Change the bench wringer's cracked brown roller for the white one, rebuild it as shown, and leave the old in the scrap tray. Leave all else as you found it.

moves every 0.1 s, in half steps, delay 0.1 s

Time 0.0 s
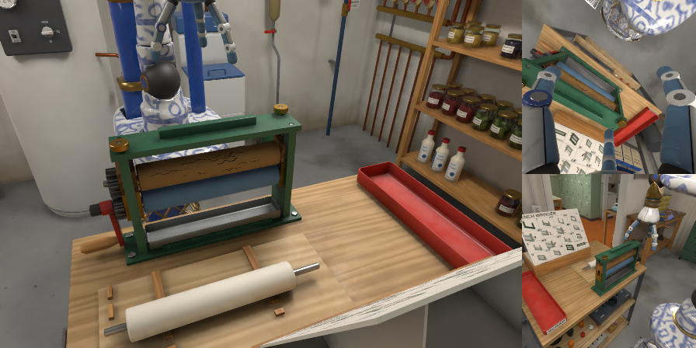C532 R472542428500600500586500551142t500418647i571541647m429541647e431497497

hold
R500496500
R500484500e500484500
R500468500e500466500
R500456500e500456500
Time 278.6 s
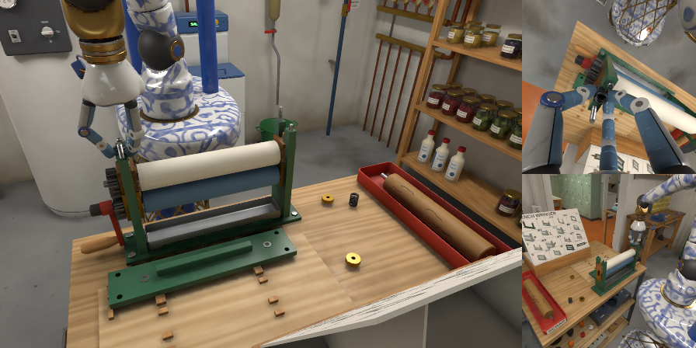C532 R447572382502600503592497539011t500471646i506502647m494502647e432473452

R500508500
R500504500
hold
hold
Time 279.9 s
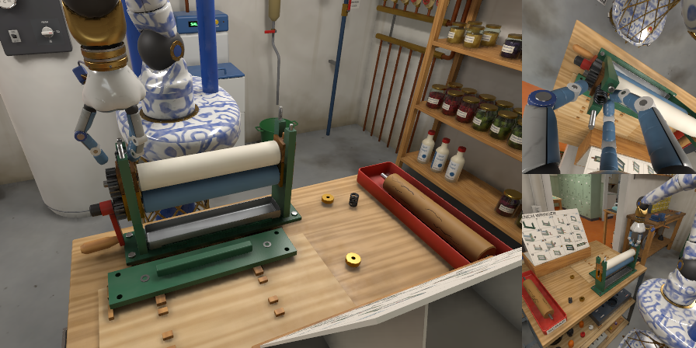C532 R447574382502600503592497539026t500456647i509505647m491505647e431473451

hold
hold
R502492500
R502484500
R502464500
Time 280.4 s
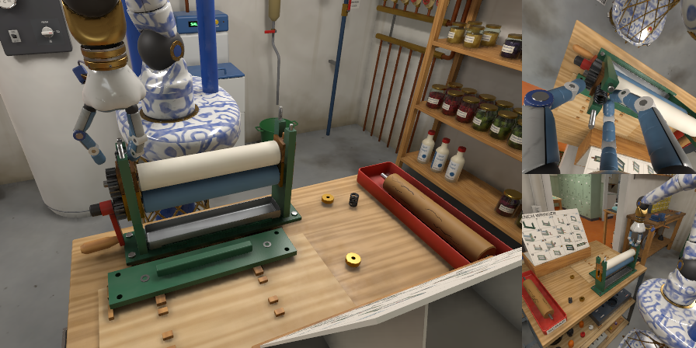C532 R447573382502600503592497539028t500453646i509505647m491505646e431473451

R504446501
R523436508
R548438516
R576462525
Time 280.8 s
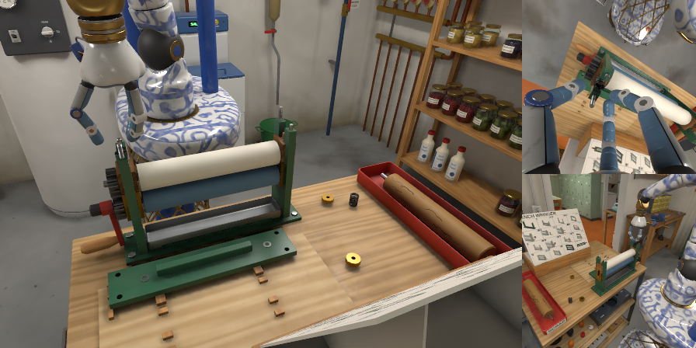C532 R449563383502600503592497539028t500453646i509505647m491505646e434471456

R598488530500500500500
R605500532
R607500535
R607500535
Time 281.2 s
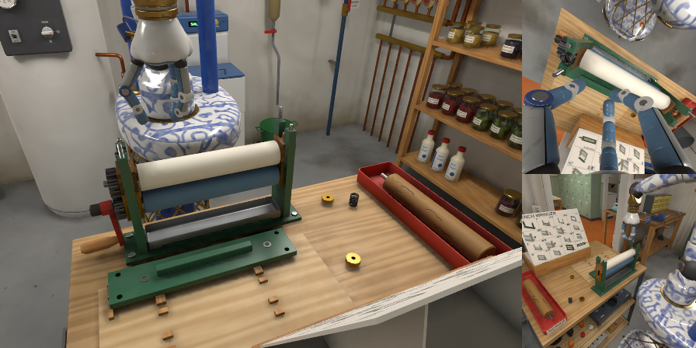C532 R469558389501600502592498539028t500453646i509505647m491505646e439470460

R607500535500500500500
R605500534
R605500534
R605500532499500498500
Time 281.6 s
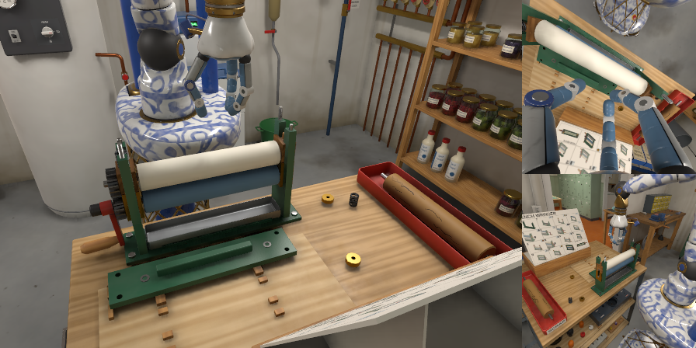C532 R492558398500600502592499539028t500453646i509505647m491505646e443471457

R607502533
R607502535e531520450
R605502534498500500500e539524450
R603512534
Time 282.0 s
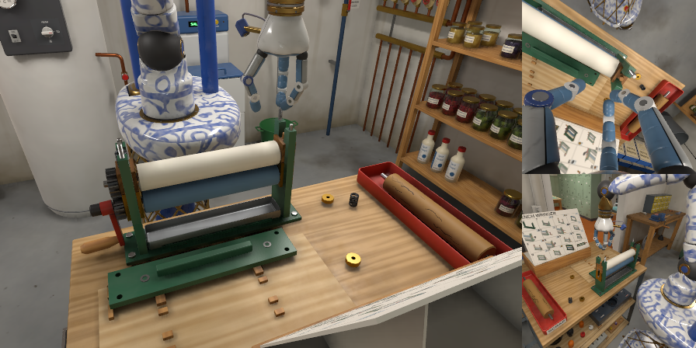C532 R515558405500600502592499539028t500453646i509505647m491505646e449474447

R601526533
R594546529
R583564524
R571580522
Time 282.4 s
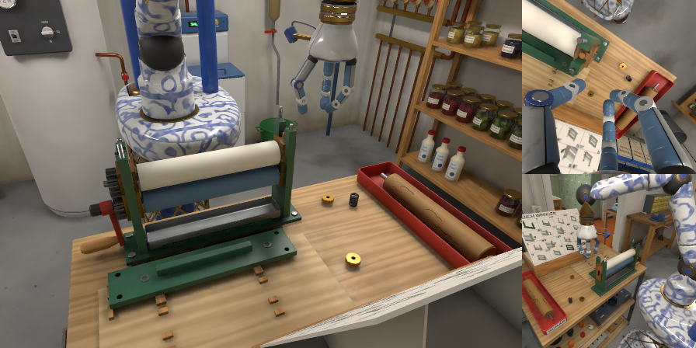C532 R537564413500600501592500539028t500453646i509505647m491505646e462482437

R559590519498500500500
R553596517
R552598515
R550598514
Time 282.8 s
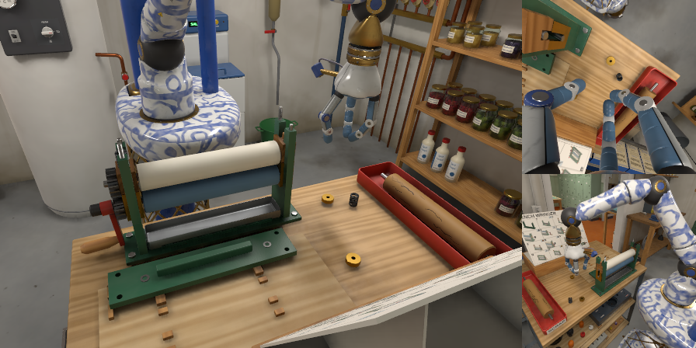C532 R552585418499600501592500539028t500453646i509505647m491505646e480495430

R548596514497500497500
R540594512
R531588510
R516562504
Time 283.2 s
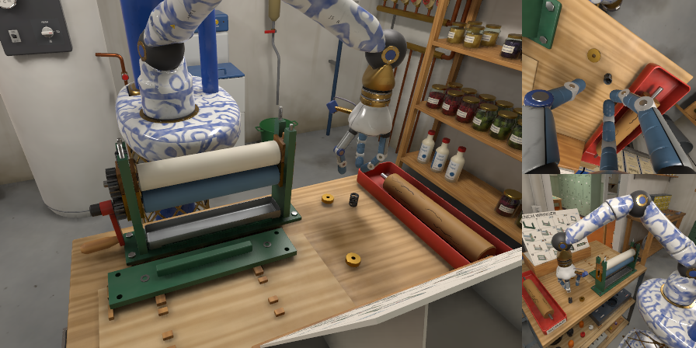C532 R561604422499600500592501539028t500453646i509505647m491505646e489504429

R502534499
R499514498
hold
hold
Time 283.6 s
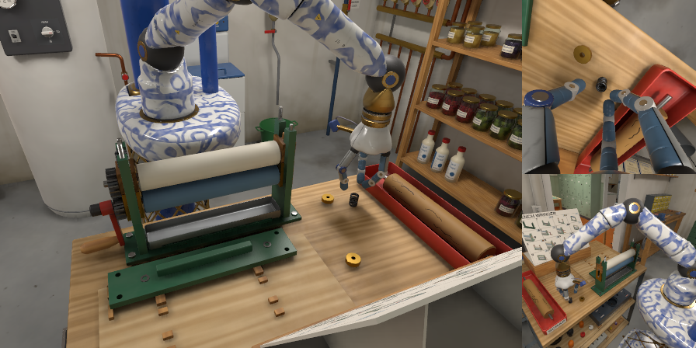C532 R564613422500600500592500539028t500453646i509505647m491505646e493509428

hold
hold
hold
hold
R500510498t500505500i495497499m504498500
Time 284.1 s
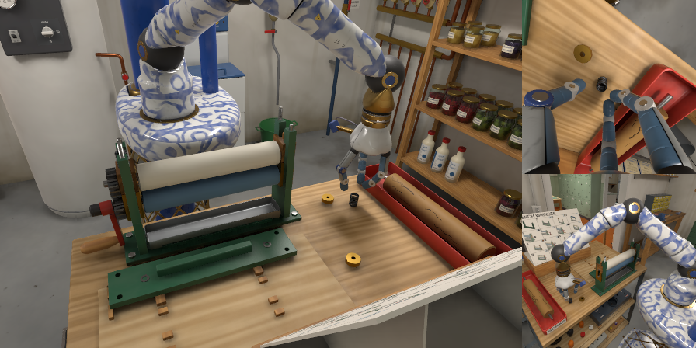C532 R564613422500600500592500539028t500453646i509505647m491505646e493509428

R503524497
R503538497t500505500m504498500
R501544496t500505500e511530488
R499532498t500505500i497499499
